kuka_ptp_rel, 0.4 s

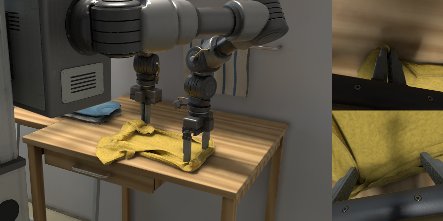R joints 94 26 -125 110 -57 -7 -106, 458 -208 20, 0 0 -100, 99 11 0, 110. L joints 92 4 -120 77 -61 8 -12, 557 78 32, 0 0 -100, 6 -100 0, 5. Torso joints 703. Base. Camera -528 -834 524, 76 57 -31, 61 -79 3

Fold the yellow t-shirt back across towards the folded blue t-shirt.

R: PTP_REL {A1 -0.81, A2 4.57, A3 1.21, A4 -0.27, A5 -1.17, A6 -0.33, A7 -4.06}
L: PTP_REL {A1 -0.07, A2 -0.04, A3 -0.03, A4 -0.08, A5 0.03, A6 -0.02, A7 -0.03}
L: GRIP(6.7)
